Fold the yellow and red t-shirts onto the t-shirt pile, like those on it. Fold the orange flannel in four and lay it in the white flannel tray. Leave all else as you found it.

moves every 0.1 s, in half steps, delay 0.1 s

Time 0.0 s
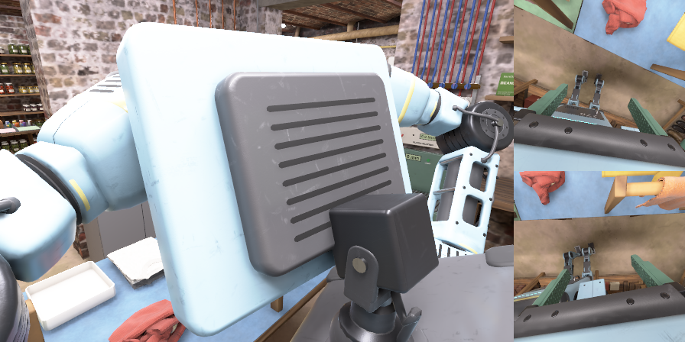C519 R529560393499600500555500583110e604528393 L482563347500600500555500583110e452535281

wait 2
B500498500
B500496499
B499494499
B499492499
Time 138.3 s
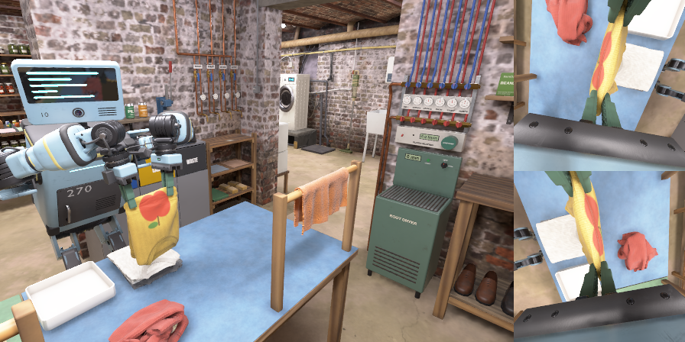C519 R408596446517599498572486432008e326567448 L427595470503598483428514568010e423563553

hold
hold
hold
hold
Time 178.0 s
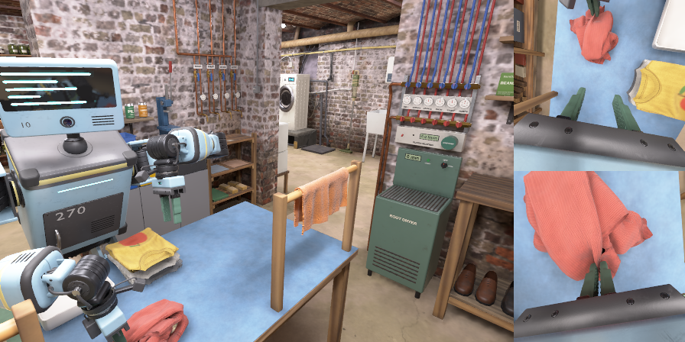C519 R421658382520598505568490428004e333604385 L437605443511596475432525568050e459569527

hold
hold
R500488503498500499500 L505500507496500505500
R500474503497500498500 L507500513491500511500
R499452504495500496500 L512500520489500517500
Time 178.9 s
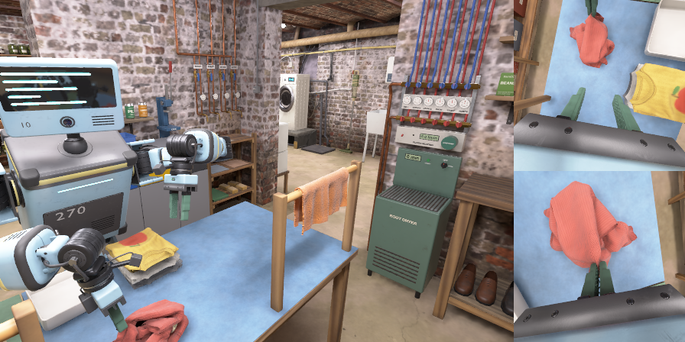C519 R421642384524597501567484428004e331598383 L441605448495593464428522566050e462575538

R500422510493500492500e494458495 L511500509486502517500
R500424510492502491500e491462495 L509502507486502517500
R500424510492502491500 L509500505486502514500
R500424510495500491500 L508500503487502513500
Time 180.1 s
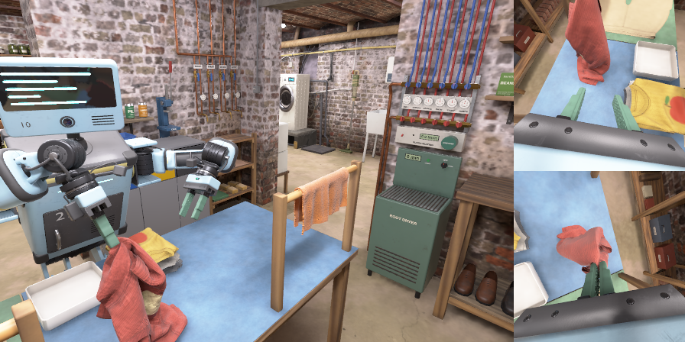C519 R420588392543589487561461431004e329572384 L446606451465572441425516564050e464590557

R498422509495502491500 L506500502490502513500
R498424509493502492500e499458514 L507500501490500510500
R498422509493500489500e498456516 L507500501490500510500e496506515
R498422509493500489500e496460515 L506500502493502509500
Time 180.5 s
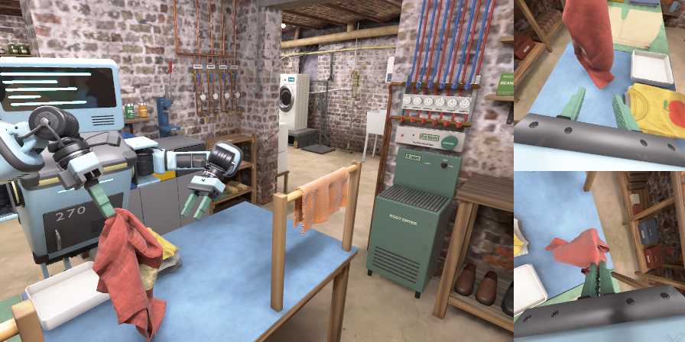C519 R420573393548586483558455432004e329565387 L448605451459565436424515564050e464592559

R498422506493502489500 L507500501493502509500
R498422506493502489500 L506502499493502509500
R498424509495500491500 L506502499491502508500
R498422509495500491500 L504498501490502510500
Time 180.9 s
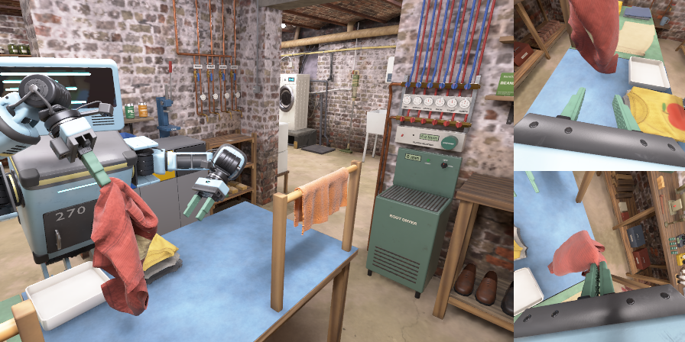C519 R420556395554581478553447434004e329557390 L449605451454558433424513564050e463594561

R497420508493500489500 L504500501491500511500
R497422508493500489500 L506500499493500509500
R497424508493502489500 L506500499493502509500
R498440506493502492500e499464524 L503502500494502508500
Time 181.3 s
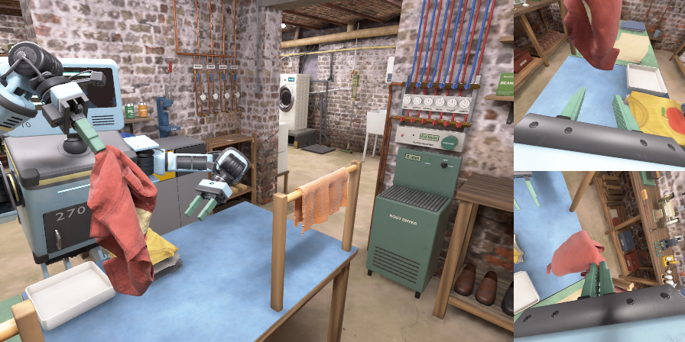C519 R419538397560576475549441436004e330549396 L450605451449550430424512564050e463597563

R499456504497500495500 L500500500495500503500
R499476502498500496500 L500500500496500502500
hold
L501500498
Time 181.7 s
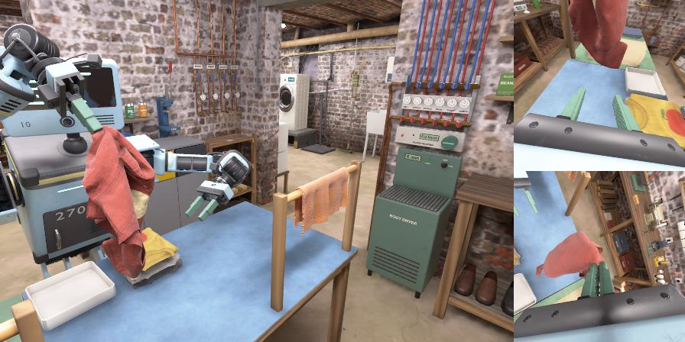C519 R418531398562573473547437438004e330543400 L450606451447546429424512564050e463599563

hold
hold
hold
hold
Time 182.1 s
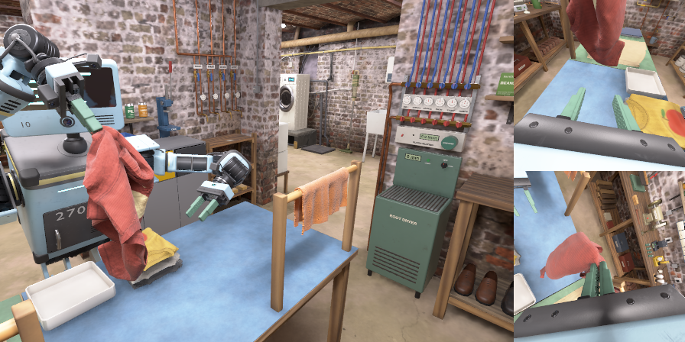C519 R418531398562573473547437438004e330543400 L450605451447546429424512564050e463599563

hold
hold
hold
hold
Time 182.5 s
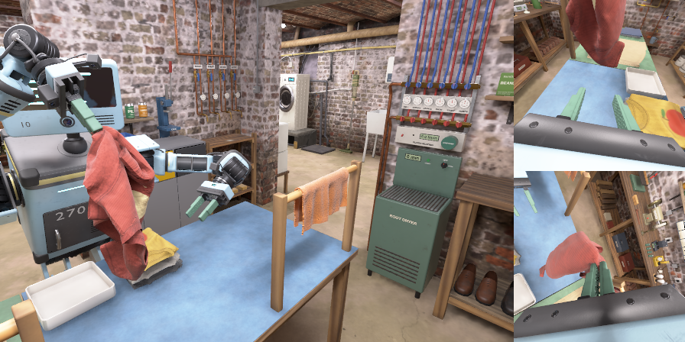C519 R418531397562573473547437438004e330543400 L450605451447546429424512564050e463599563

hold
hold
hold
B500501500
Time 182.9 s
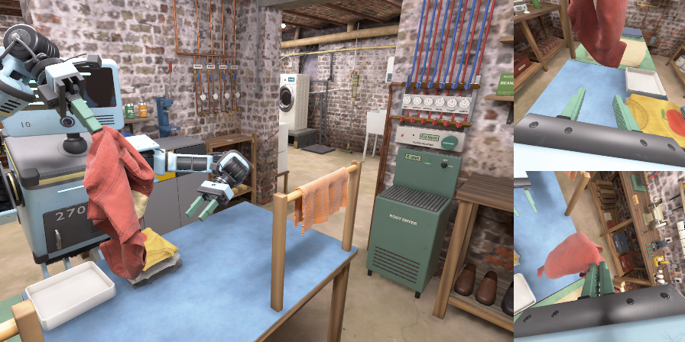C519 R418531397562573473547437438004e330543400 L450605451447546429424512564050e463599563

B499504500
B499507500
B498510500
B498513500
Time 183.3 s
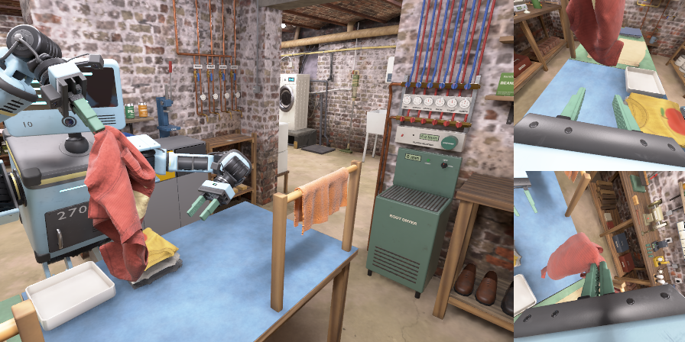C519 R419531399562573473547437438004e331543401 L452605453447546429424512564050e463599565

R502500501 B497516500
B497519500
B496521501
B496524501
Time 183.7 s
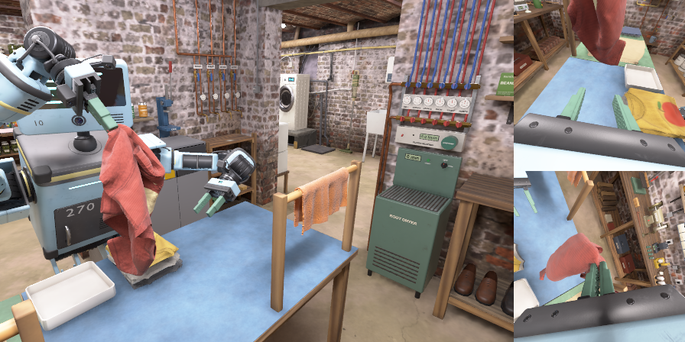C519 R425531406562573473547437438004e336543409 L457605460447546429424512564050e469599572

B495526500
B495528500
B495530500
B495532501
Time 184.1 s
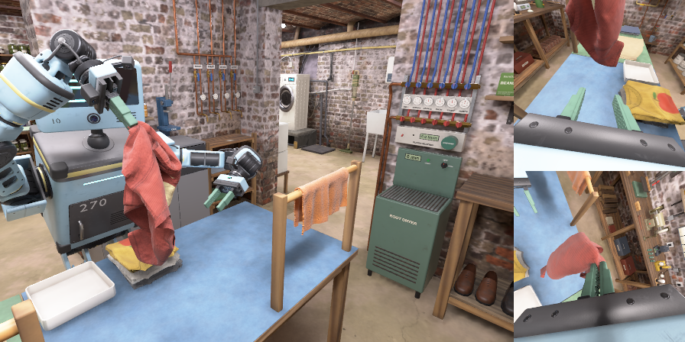C519 R431531416562573473547437438004e341543416 L463605469447546429424512564050e474599580

B494533501
B494535501
B494536500
B493537500
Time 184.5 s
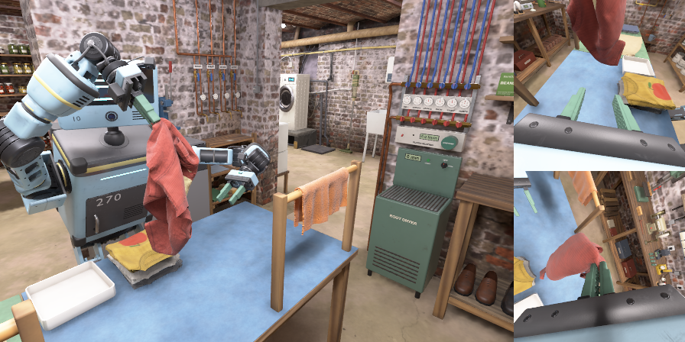C519 R440531428562573473547437438004e350543429 L471605482447546428424512564050e482599593

B493538500
B493538501
B493538501
B493539501
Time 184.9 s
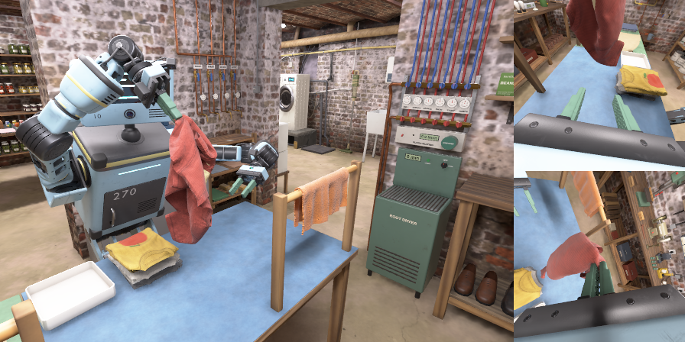C519 R450531443562573473547437438004e359543443 L481605497447546428424512563050e491599607

B494539500
B494538500
B493537500
B493537501
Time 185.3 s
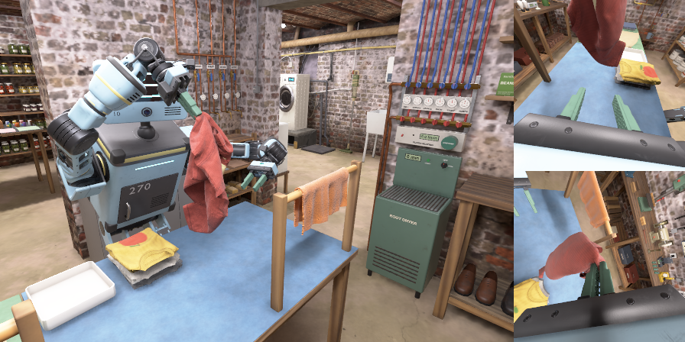C519 R460531457562573473547437438004e369543457 L491605511448546428424512563050e501599622

B494536501
B494535501
B494533500
B495531500
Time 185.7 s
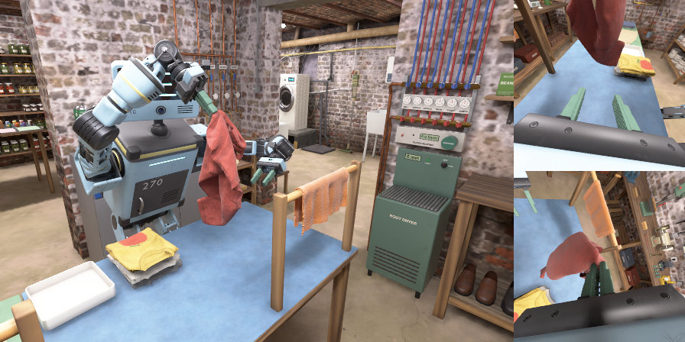C519 R469531471562573473547437438004e379543471 L500605525448546428423512563050e510599636

B495529500
B495527500
B495525501
B496523501
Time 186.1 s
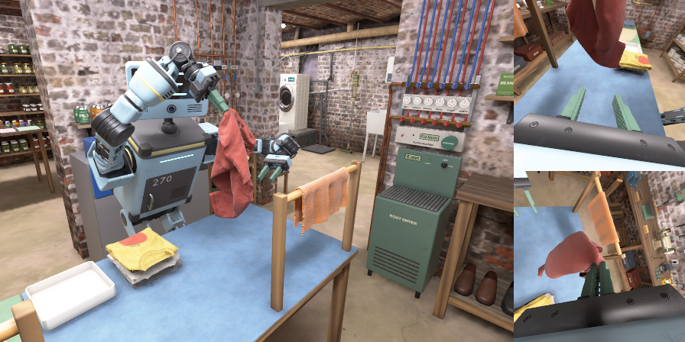C519 R476531482562573473547437438004e386543482 L507605536448546428423512563050e517599647

B497520500
B497517500
B497514500
B498512500
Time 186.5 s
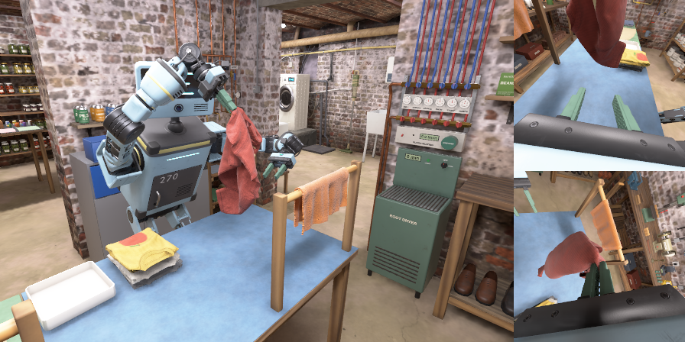C519 R481531489562573473547437438004e391543490 L512605543448546428423512563050e523599655

B499509500
B499506500
hold
hold
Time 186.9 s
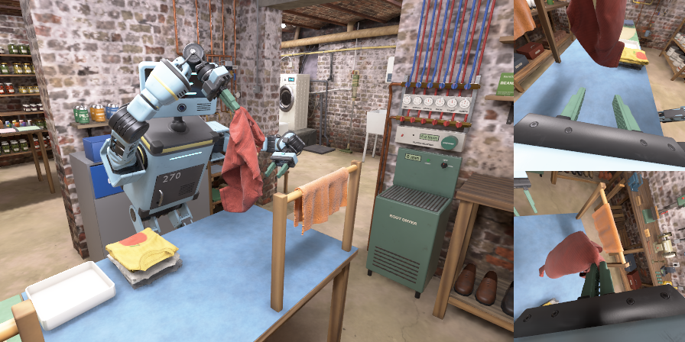C519 R483531492562573473547437438004e394543493 L514605546448546428423512563050e525599658

hold
hold
hold
hold
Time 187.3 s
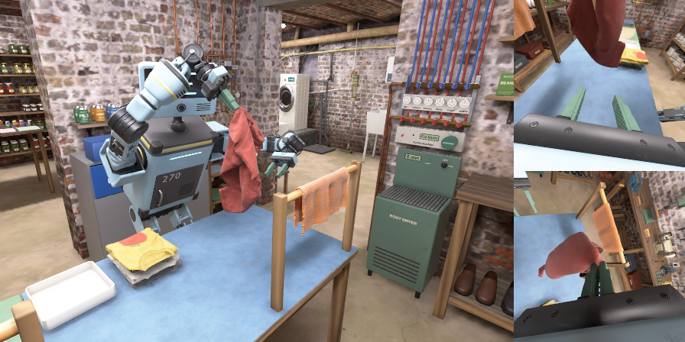C519 R483531492563573473547437438004e394543493 L514605546448546428423512563050e525599658

hold
hold
hold
hold
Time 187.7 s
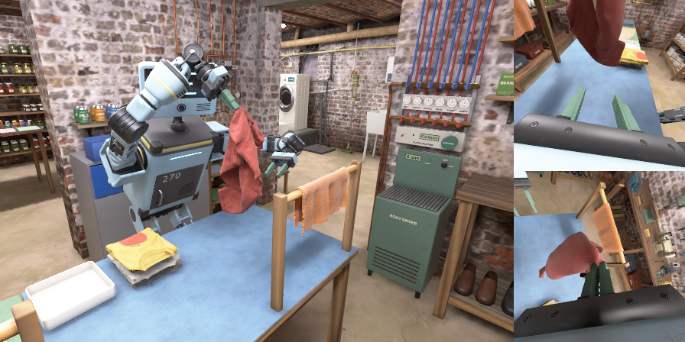C519 R483531492563573473547437438004e394543493 L514605546448546428423512563050e525599658

hold
hold
hold
hold
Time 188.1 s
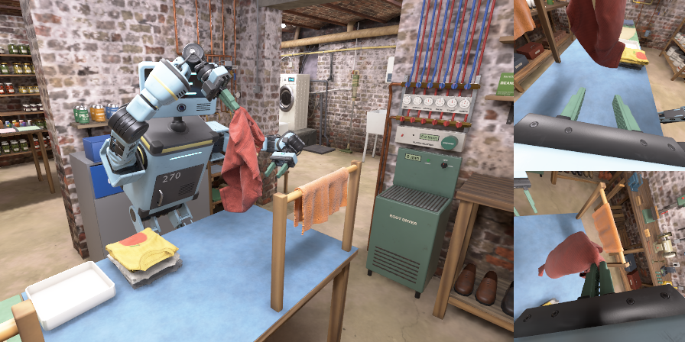C519 R483531492563573473547437438004e394543493 L514605546448546428423512563050e525599658

hold
hold
hold
hold
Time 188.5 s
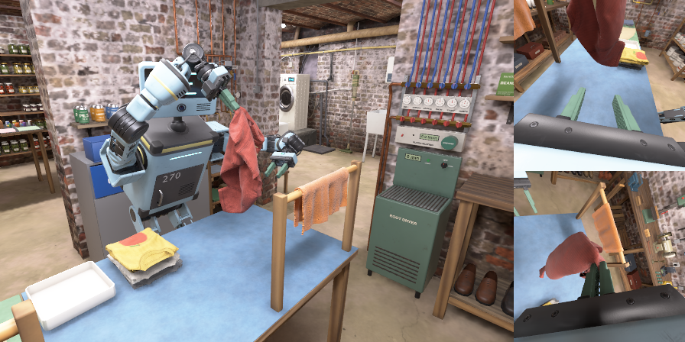C519 R483531492563573473547437438004e394543493 L514605546448546428423512563050e525599658

hold
hold
hold
hold
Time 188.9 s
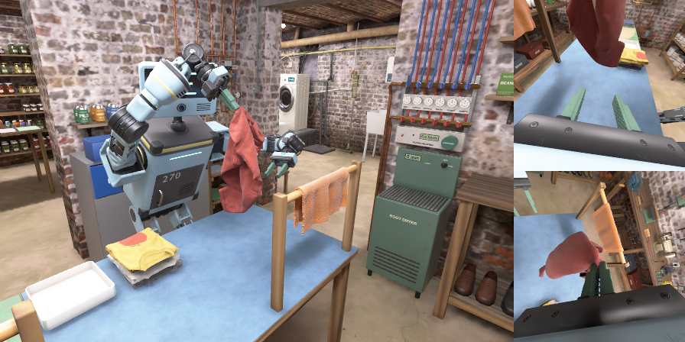C519 R483531492563573473547437438004e394543493 L514605546448546428423512563050e525599658

hold
R498498499500504500500 L492500497497498500500
R494494498500508500500 L485500493495494503500
R491490498500510500500 L476502491491492505500
R490488497498514499500 L470504489487490507500
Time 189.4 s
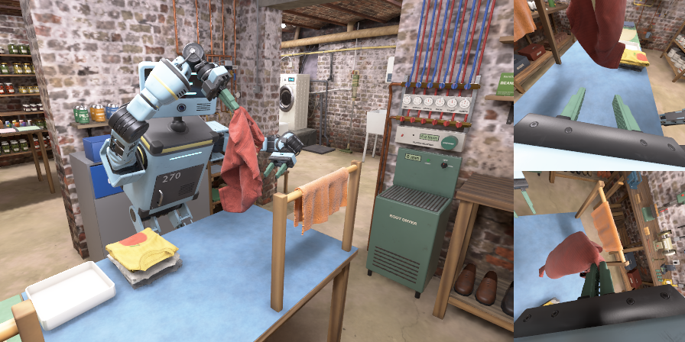C519 R482530492562574472546437437004e394543494 L512605545449544426422512561050e525599659

R490488497498516499500 L469502488487488507500
R490486497500516500500 L469502488487486507503
R488486496500516500500 L467502487487486507500
R488488496500516500500 L469504488487488507500
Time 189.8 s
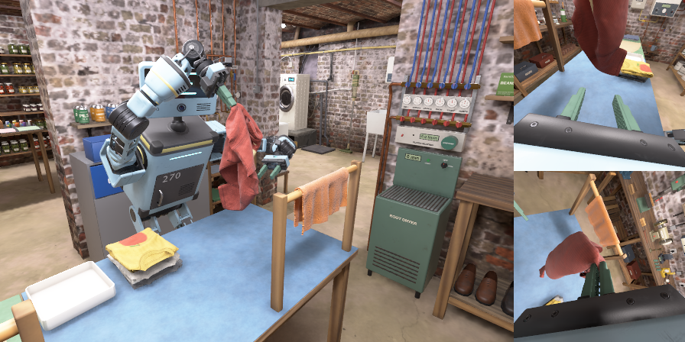C519 R479527491558573464537437432004e394539497 L505606542455532417415513551053e523603664

R490488497500516500500 L469504488487488507500
R490488497500516500500 L469502488487488507500
R490488497498516499500 L469502488485488506500
R488488496498516499500 L469502488485488506500e500492503
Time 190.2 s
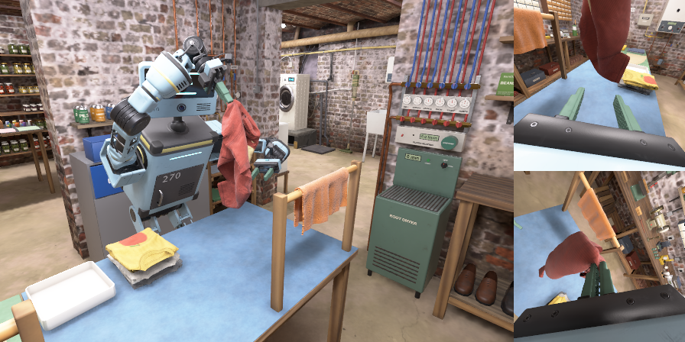C519 R477525490553573457529437428004e394537499 L498607539462521410410513542053e522605665

R488488496500516500500 L470502489487488507500
R490488497500514500500 L469500491487490507503
R492490497500512500500 L465496493488496506500e508454486
R494492498500510500500 L477498494492496504500e510438485
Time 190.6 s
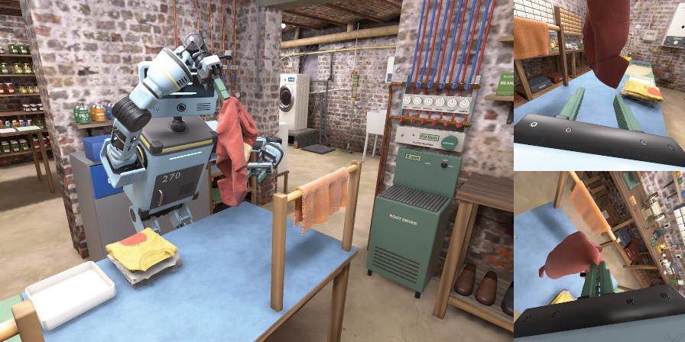C519 R475522489548573451520437425004e394534502 L491607537468509406406512533056e524598664

R494494498500508500500 L491502493495492503500e507452485
R494494498500508500500 L492504494495490503500e504472482
R493490499500510497500 L482504494492492504500e505480478
R491490498501514498500 L473504492491490505500e505490468
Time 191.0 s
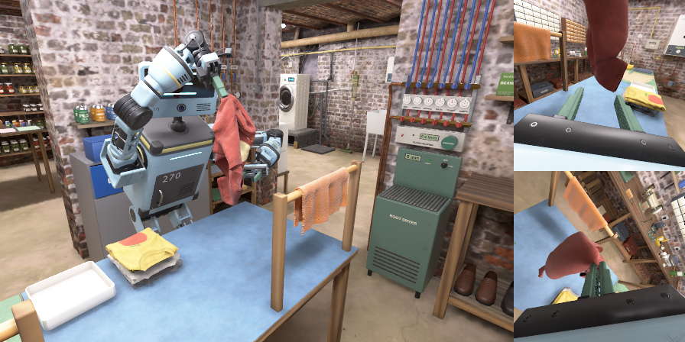C519 R473521489544573448515437424004e395533504 L488607536473503404404511527056e525590660

R488488496500516500500 L469502488487488507500e509496463
R487488497500516500500 L469504488487488507503e508506458
R490488497500516500500 L469504491487488507500
R490486497498516499500 L469502491487488507500
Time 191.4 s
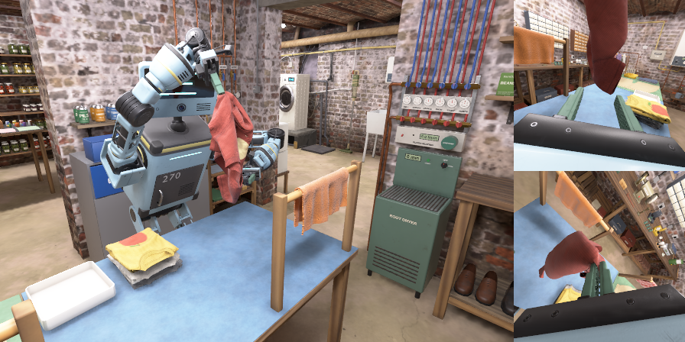C519 R471518488538574444506438422004e396531508 L481608533482493402402508518059e526591651

R488486498498516499500 L469502491487488507500
R487488497500516500500 L467502490487488507500
R488488496500516500500 L469502491487486507500
R490488497500516500500 L469502491487488507500
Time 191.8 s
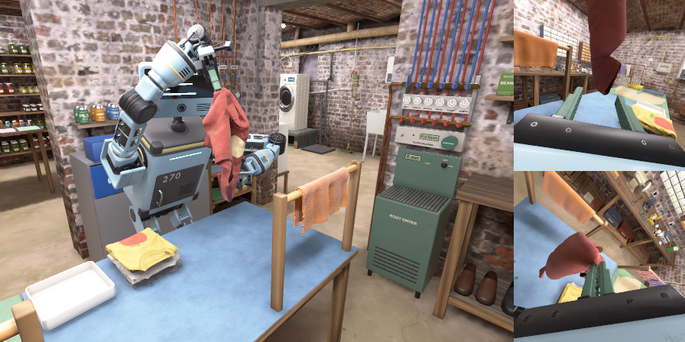C519 R468516488532573440498437422004e397530512 L475608531491484402400505509059e527595643

R491490498500512500500 L473502492488490506500
R493492499500510500500 L481502495491492505500
R496494499 L490500497495496503500
R497496500 L496500499497498500500
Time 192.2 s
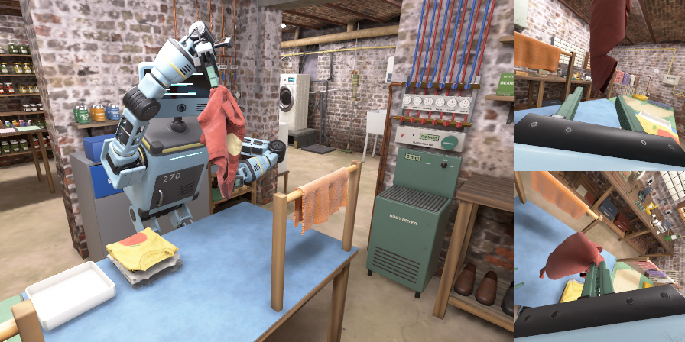C519 R466514487526574438490438422004e399528516 L469609530500475403400500500059e526603632

hold
R500500500
hold
hold
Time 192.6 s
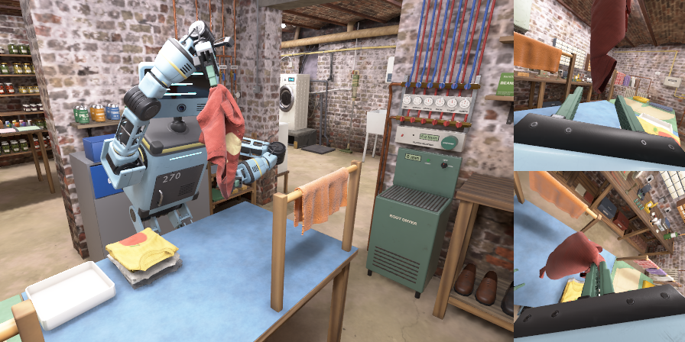C519 R466513487526574437490437423004e399528516 L469609529501474403400500499059e525604631

hold
hold
hold
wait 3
L496500489
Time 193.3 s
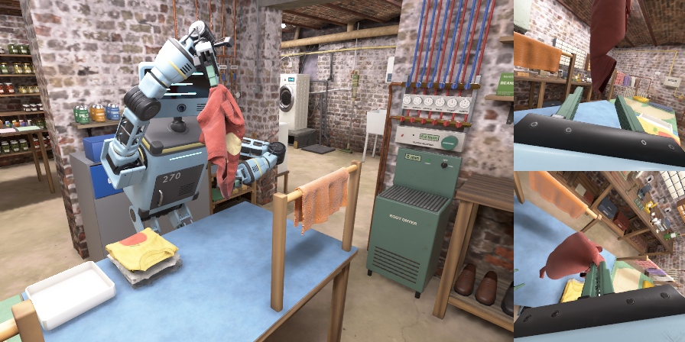C519 R466513487526574437490437423004e399528516 L469609529500474403400500500059e525604631

L493498474500500500495
L489498459
L489500450500500500495e490494449
L491498447
